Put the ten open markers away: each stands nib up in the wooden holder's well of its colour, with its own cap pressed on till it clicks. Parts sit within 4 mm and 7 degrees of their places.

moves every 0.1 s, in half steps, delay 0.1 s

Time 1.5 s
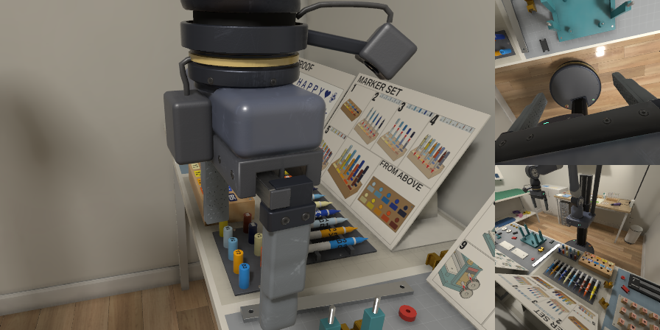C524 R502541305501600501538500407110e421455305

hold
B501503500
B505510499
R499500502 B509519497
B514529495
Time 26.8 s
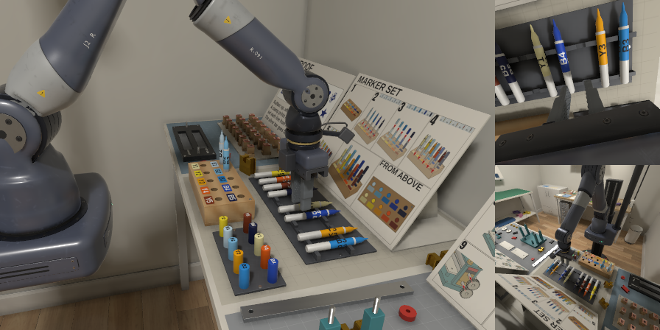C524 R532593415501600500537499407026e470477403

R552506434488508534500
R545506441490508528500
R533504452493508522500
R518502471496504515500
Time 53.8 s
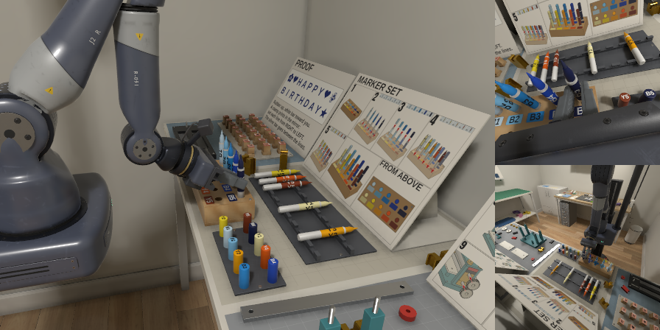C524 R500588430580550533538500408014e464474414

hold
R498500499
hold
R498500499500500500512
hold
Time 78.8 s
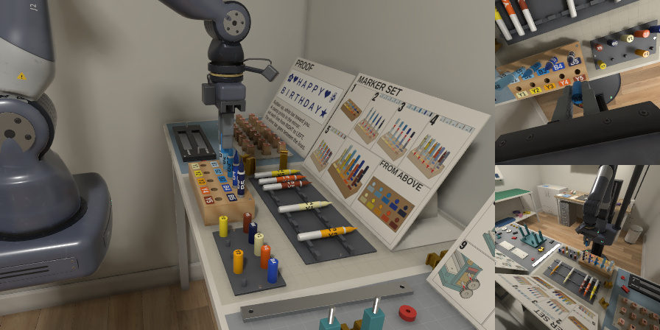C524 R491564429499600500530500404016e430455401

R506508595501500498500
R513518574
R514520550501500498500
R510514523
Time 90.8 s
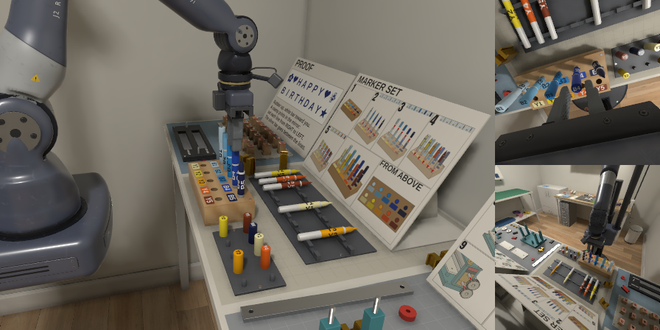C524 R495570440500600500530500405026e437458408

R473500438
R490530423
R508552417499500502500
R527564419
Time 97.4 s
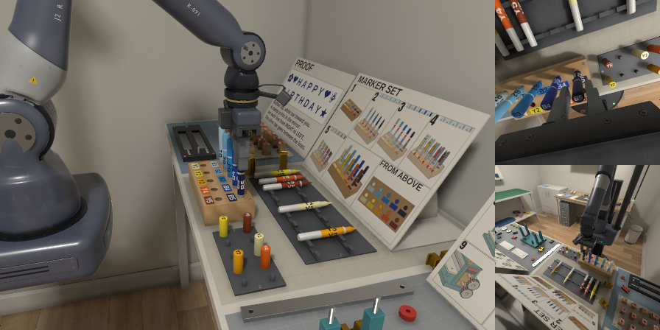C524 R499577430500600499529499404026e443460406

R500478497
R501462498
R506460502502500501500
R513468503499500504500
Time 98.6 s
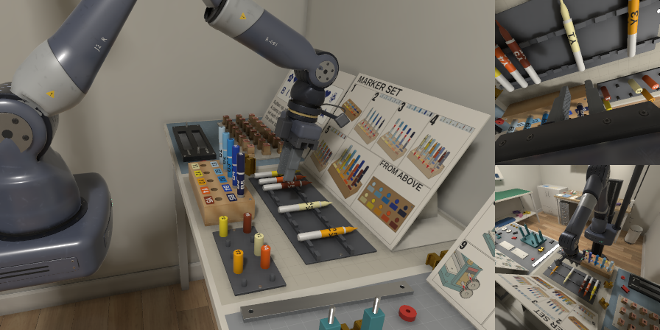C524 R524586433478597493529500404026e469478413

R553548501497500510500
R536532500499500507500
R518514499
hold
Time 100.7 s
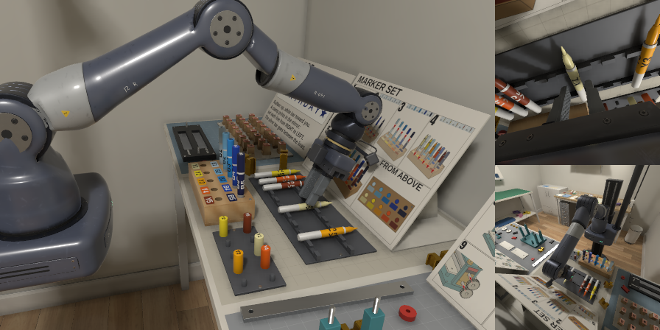C524 R535600433456589486529500404026e490509417

R498524499
R498516499
hold
hold
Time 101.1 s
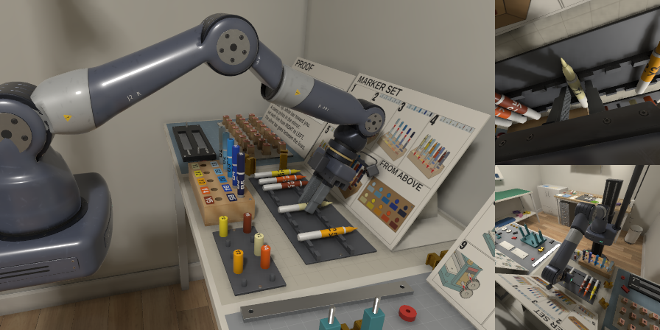C524 R535604433452587485529500404026e492515418

R498500499500500500474
hold
hold
hold
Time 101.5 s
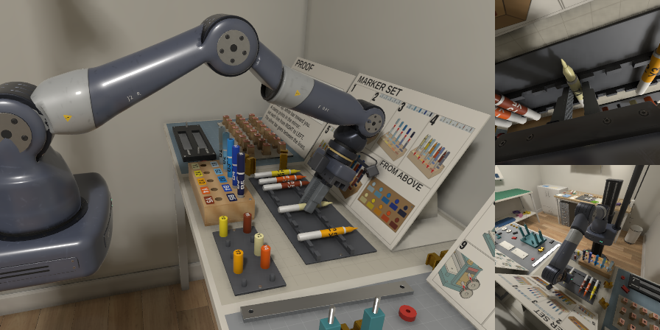C524 R535604433452587485529500404015e492515418

hold
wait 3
R497476500
R496452505501500498500
R488432518507498491500
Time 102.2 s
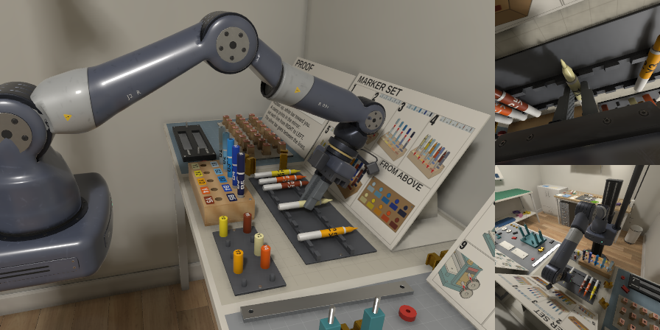C524 R535601433452587485529500404014e491514418

R477422535511494483500
R468418549514492476500
R459422557517492473500
R455426556520494472500
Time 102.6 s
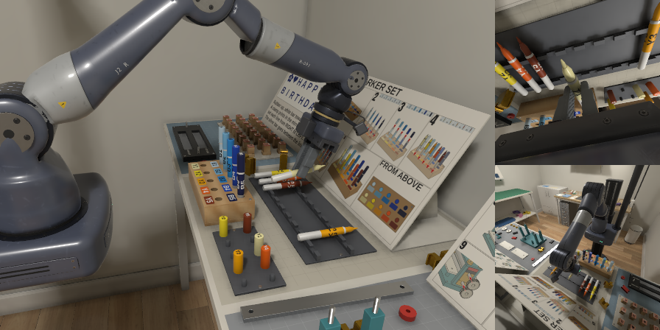C524 R530585442466594492534504406014e481495419

R455428556521494471500
R453430555519492469500
R450432552518492471500
R443432549519492469500
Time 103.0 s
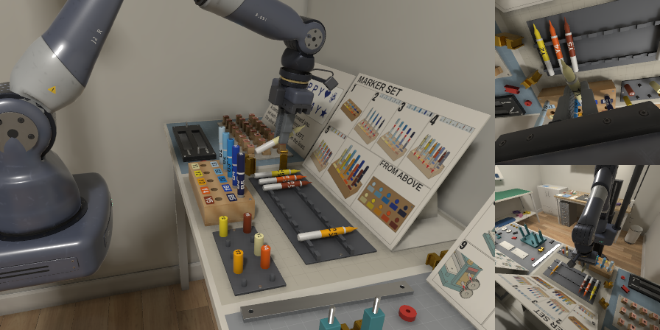C524 R519569455488599505540509409014e462474418

R438436543519492469500
R430442539521490471500
R428454535520490472500
R426468528518490471500
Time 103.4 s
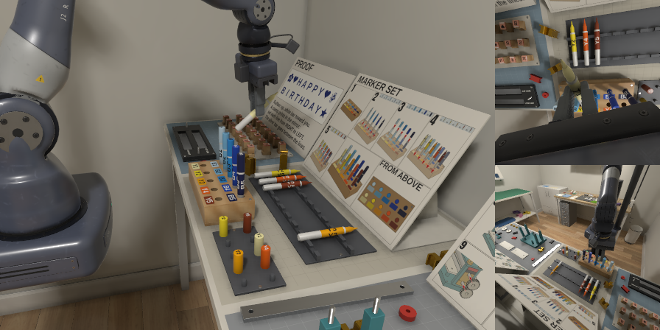C524 R505556464510598520549513414014e441460412

R428482522518490471500
R436500516518490471500
R443514511518490471500
R453528508519490469500
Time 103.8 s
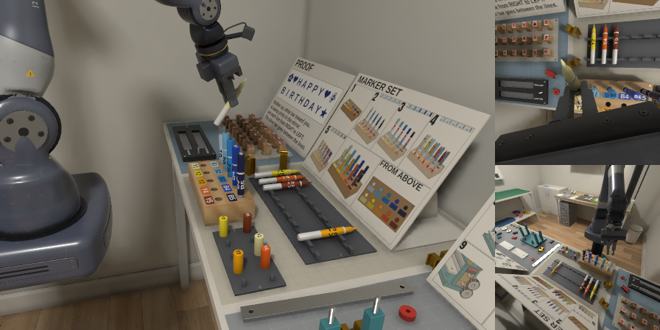C524 R491554469529589534558512419014e423454403

R461538504518490468500
R465544503517488470500
R469546503517488470500
R473548504518488471500
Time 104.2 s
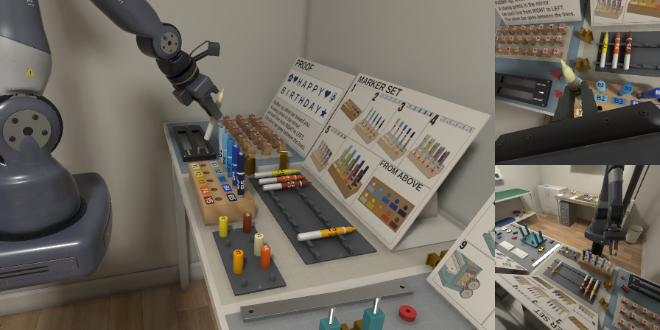C524 R482563469545576548566508426014e418453401

R473546504517488473500
R476540504517488475500
R479536504517488475500
R485526503513490480500
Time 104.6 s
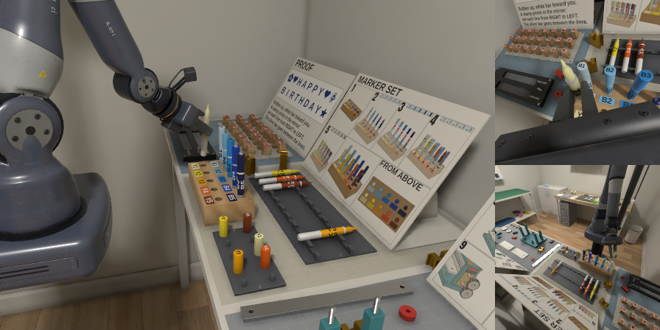C524 R476573470553559561574503432014e428457413

R490518503508492486500
R494508501505496494500
hold
hold
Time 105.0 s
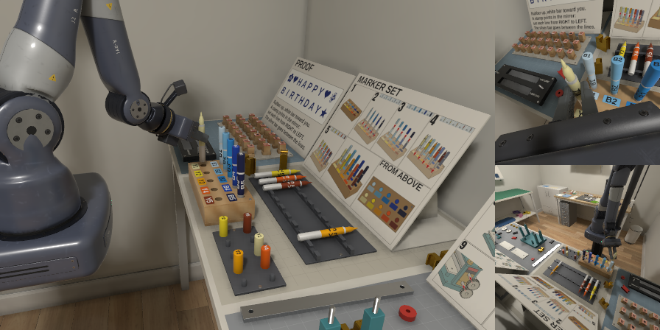C524 R474577471555551566577500436014e436463424

hold
hold
hold
R502498497
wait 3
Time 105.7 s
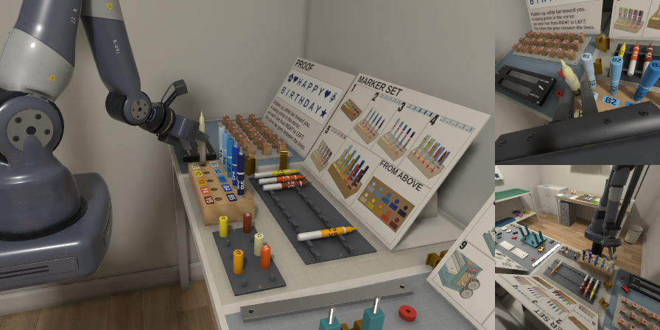C524 R475576470555551566577500436014e436463424

R499510502
R499520502
R500522500
R498522499
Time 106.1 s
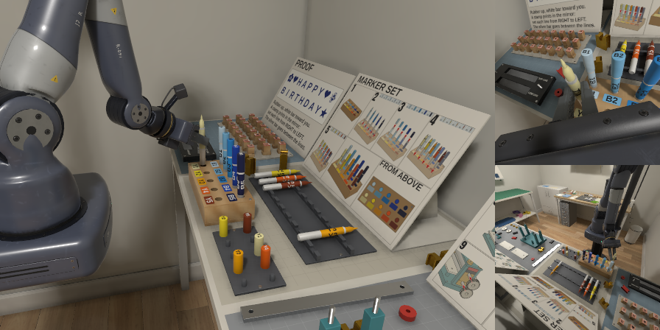C524 R475579471555551566577500436014e438465427

R498532499
R498542499
R500538497
R500528497
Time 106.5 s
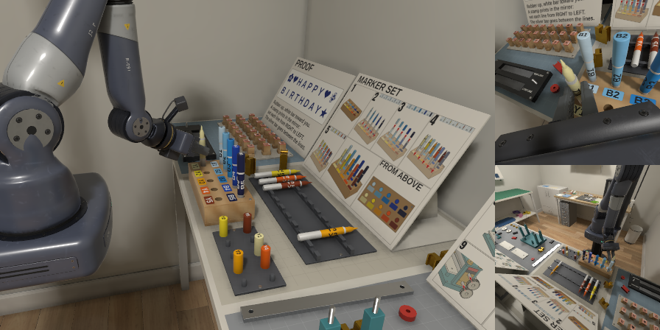C524 R474587471555551566577500436014e445472435

R500514497
hold
hold
R498500499500500500512
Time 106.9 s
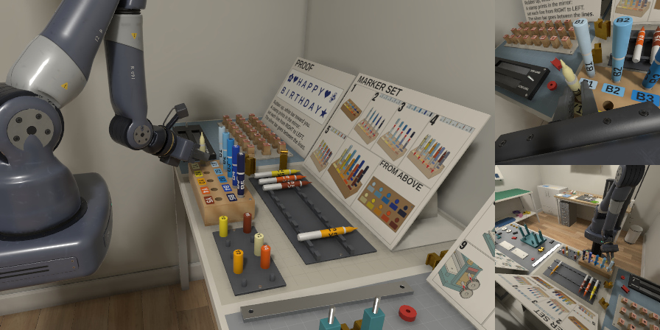C524 R475590471555550566577500436014e448476439

hold
hold
hold
R498496496
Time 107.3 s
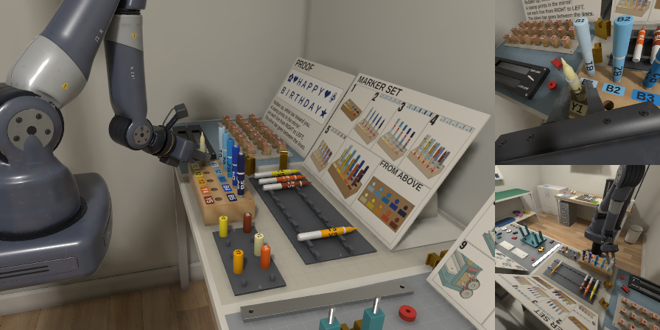C524 R474590471555551566577500436026e448476439

R493482487
R486466476499500502500
R490452464495504506500
R499444456490510512500
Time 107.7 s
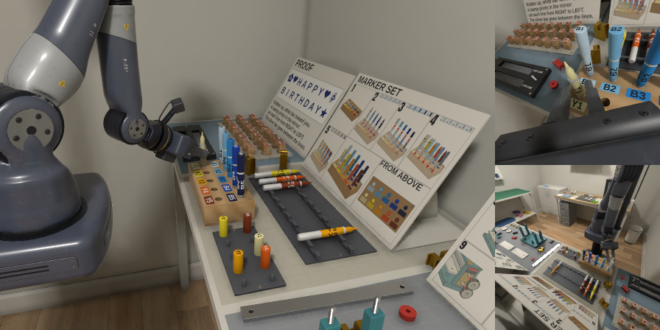C524 R473585467555552565577500436026e445472435

R508446458486512517500
R516452464485514519500
R527456476484514520500
R538460487483514522500
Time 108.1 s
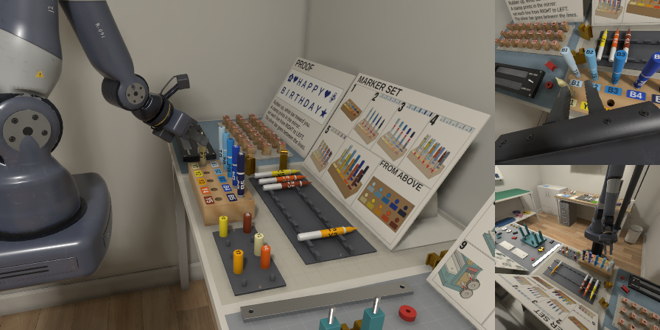C524 R475574460553565555570503429026e428456411

R550460502483514525500
R558462513483514527500
R562474519482514529500
R559490522483512530500
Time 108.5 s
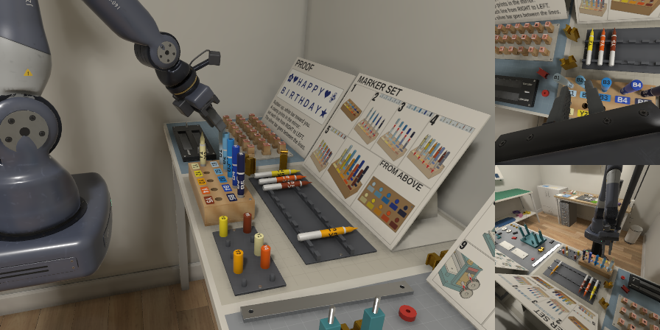C524 R486565461545580541562506421026e419453401

R555506524483512530500
R550520524482512529500
R545530523482510529500
R543538519483510530500
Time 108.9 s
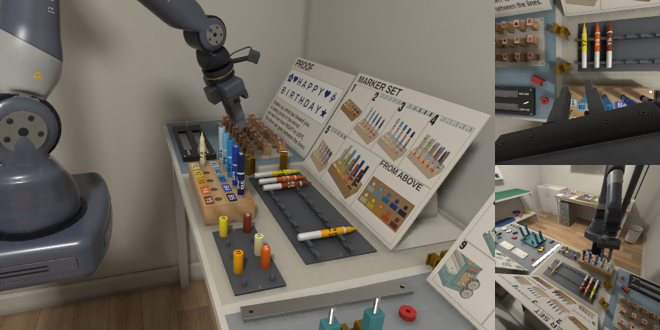C524 R498567467528592526553507415026e431457409

R543544517483512530500
R544546515482512529500
R543546514482510529500
R541546510483510527500
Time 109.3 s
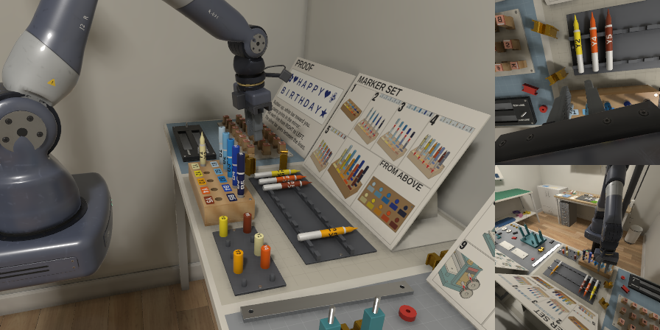C524 R508577472507599511544507410026e448467422

R541548510483510527500
R540548511485510529500
R540550511483512530500
R537546509483512527500
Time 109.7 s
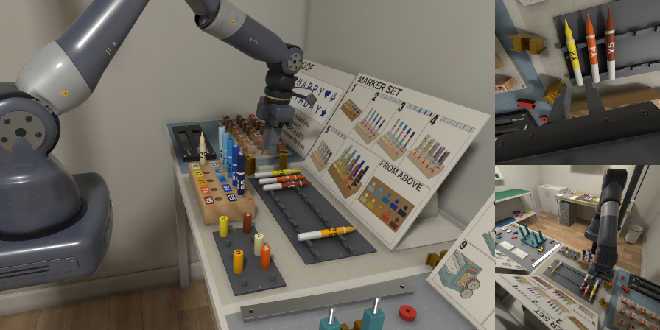C524 R517588474485599498536504407026e464483432

R528536507488508521500
R517526504493506515500
R508512499497504507500
hold
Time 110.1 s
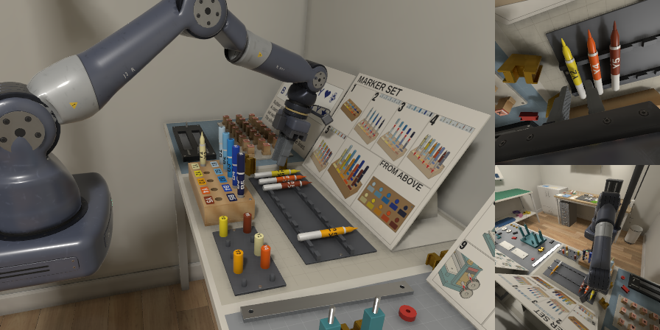C524 R522595476471595491530500405026e476502437

hold
hold
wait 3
R498496499
hold
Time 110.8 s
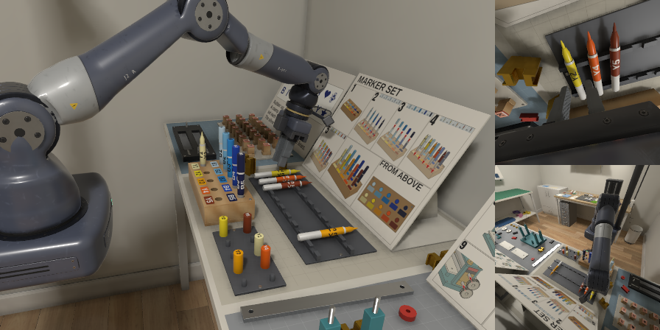C524 R522595476470595491530500404026e477503438

hold
hold
R498504499498500506500
R498510499496500512500
R500518500495500516500
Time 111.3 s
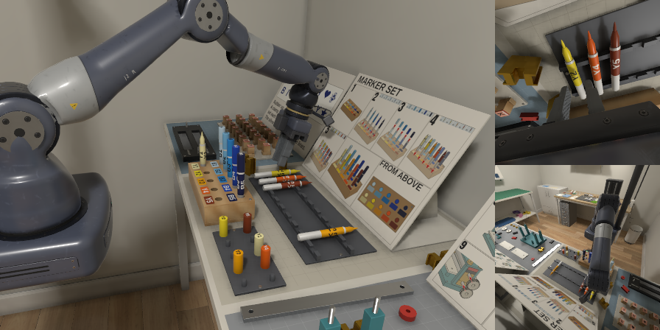C524 R522595476469595490530500404026e477505438

R500520500494502521500
R497518498494502521500
R495514496496500517500
R494518498
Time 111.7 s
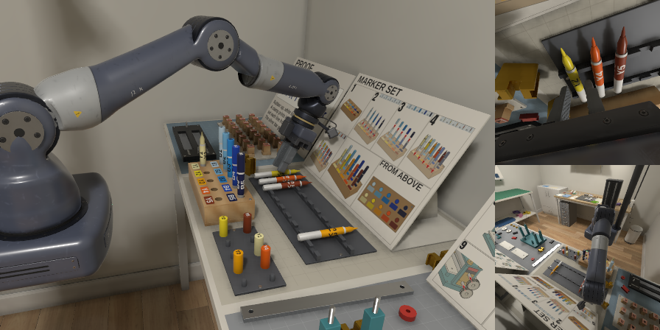C524 R522600476456589486529499404026e482518440

R497526498
R498516499500500500500
hold
hold
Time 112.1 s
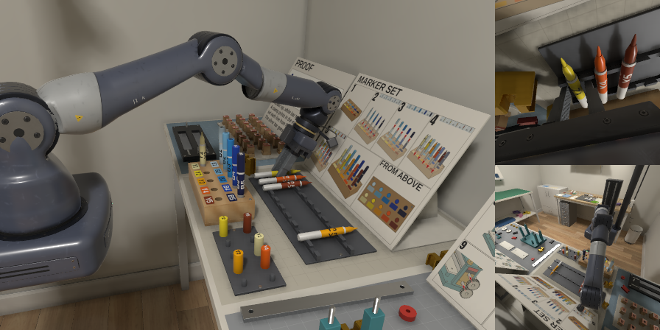C524 R522604476452587485529500404026e484524440

R498498499500500500474
hold
hold
hold
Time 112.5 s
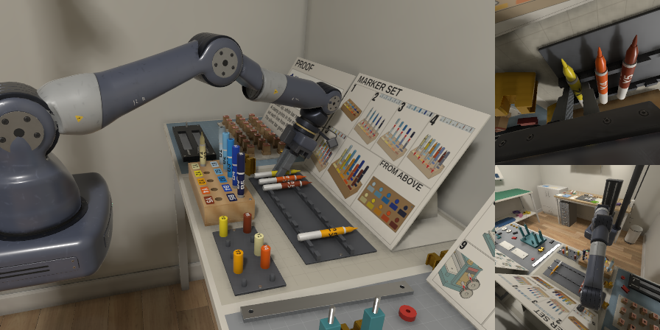C524 R522604476452587485529500404014e484525441

R498498499
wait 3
R498476499
R497452500501500498500
R492426501505498491500
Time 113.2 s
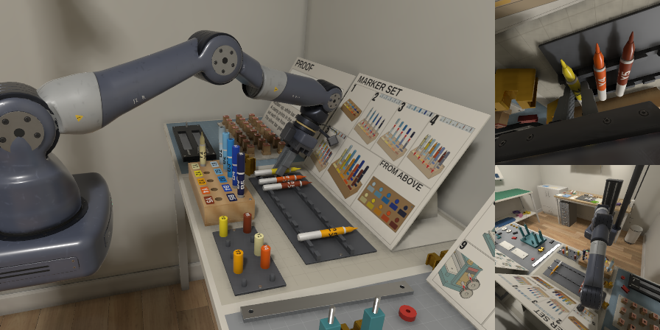C524 R522601476452587485529500404014e484523440

R486410502508496486500
R474400500513494480500
R466406498516494474500
R458406495518492471500
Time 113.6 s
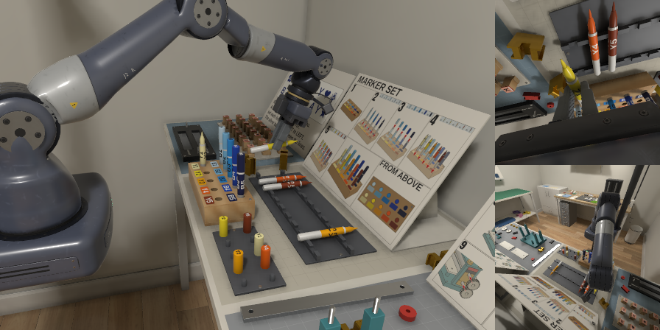C524 R518582477464593491532504405014e476502437

R452410493518492471500
R448418492518492471500
R446428488519492469500
R444444483519494469500
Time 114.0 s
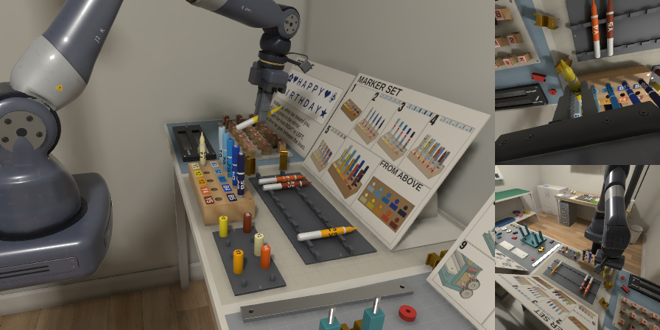C524 R508564476486599504539509409014e457475428

R442460479518494471500
R442478477518492471500
R445492476518492471500
R448506472517492470500
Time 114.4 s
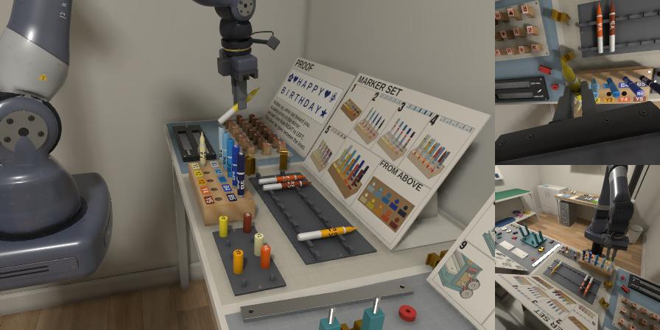C524 R495556471508598518547512412014e436460414

R453516470517492470500
R458524472517492470500
R464530471518492468500
R470534476517492470500
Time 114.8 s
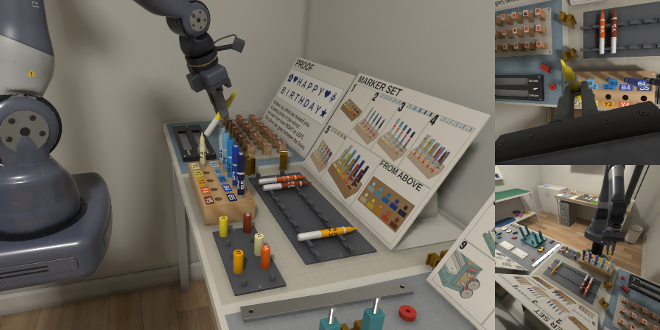C524 R486561465529590531554511417014e422454403

R475536477517492470500
R480536484518490468500
R483532489518490468500
R488530490517492470500
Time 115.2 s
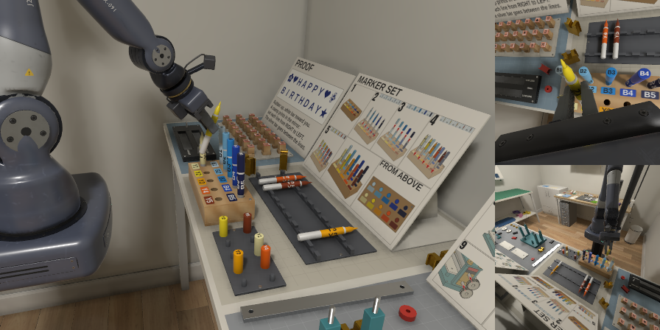C524 R481568461546577545562508422014e419453401

R491528495517492470500
R494524498517492470500
R496520499516492474500
R496514499513492477500
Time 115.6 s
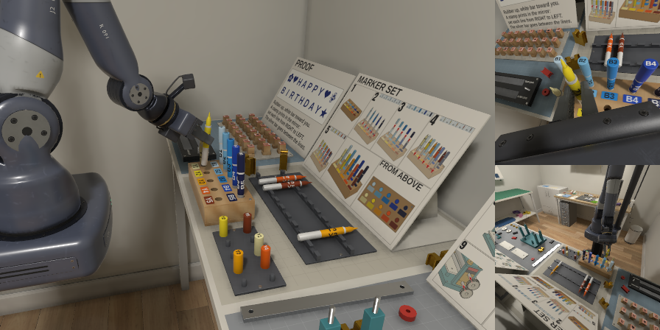C524 R478575460558559556568503426014e429457411

R497508500510494485500
R498502499505498491500
R500500500
R500498500
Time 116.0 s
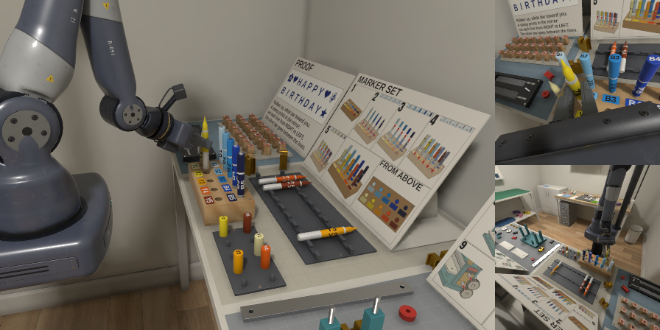C524 R478576460562550561570500429014e439463421

hold
R501500498
R500508497
R498518496
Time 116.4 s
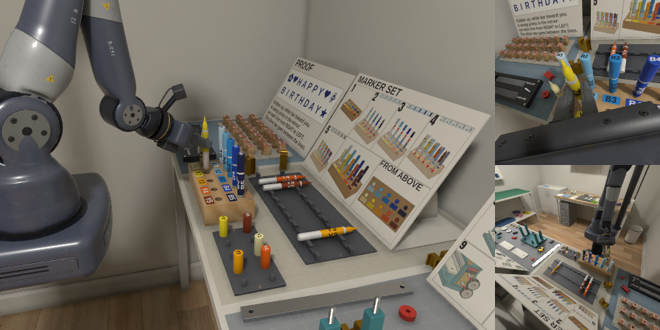C524 R478577460562550561570500429014e439463422

R498522499
R500522500
R500530497
R500540497502500501500
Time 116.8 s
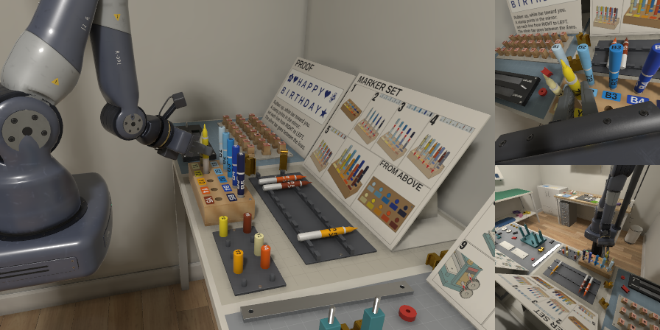C524 R478582460562550561570499429014e445467427

R498538499
R498528499
R498514499
hold
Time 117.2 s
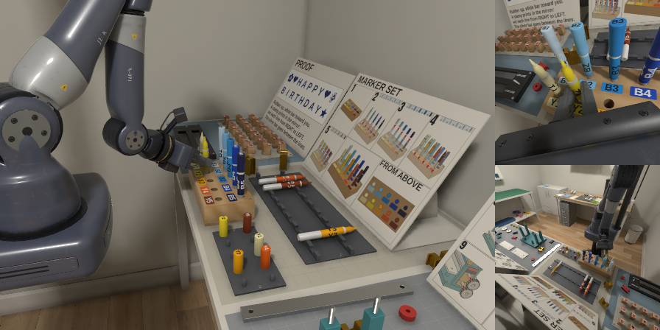C524 R478589460562550561570500429014e453477435

hold
R498500499500500500512
hold
hold
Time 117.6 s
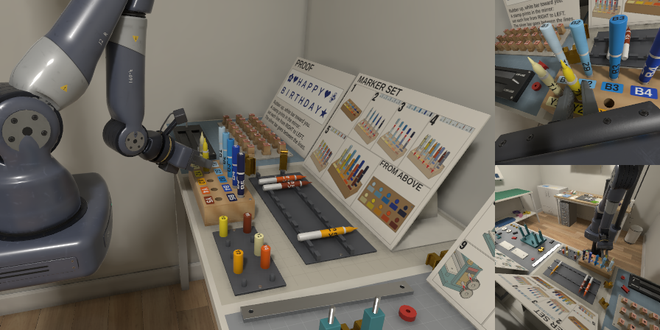C524 R478589460562550561570500429020e454478436

R500498497
R498496496
R490484490499500502500
R485470483498500503500
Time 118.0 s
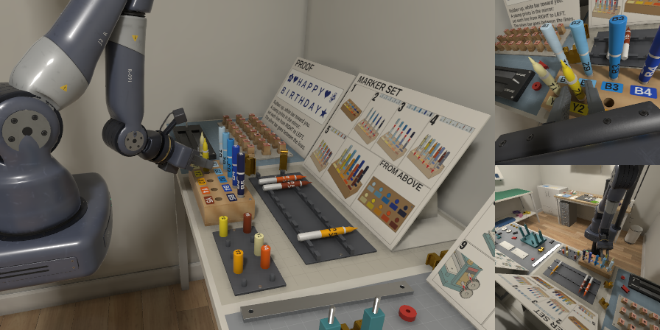C524 R477589459562550561570500429026e454477436

R485460483494500508500
R487456487490502512500
R490454487488502516500
R491456485485502519500
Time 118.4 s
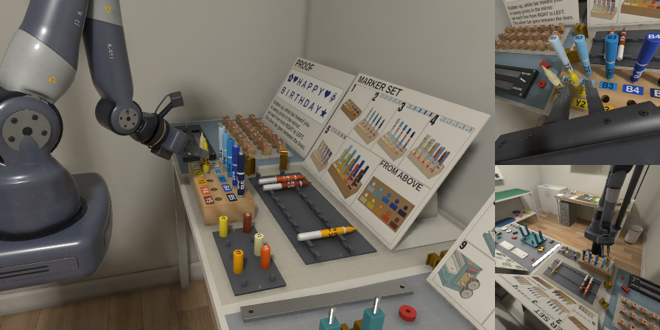C524 R474580456559557557569501428026e441464423

R494454482482504519500
R493452479482506519500
R502452476483506522500
R516454477483508525500
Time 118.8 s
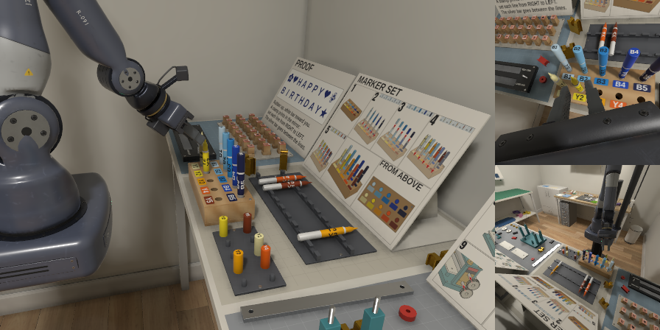C524 R473570453551571548567502426026e418453400

R543460478481512523500
R569472481483514522500
R590488480484516520500
R599504479484516520500
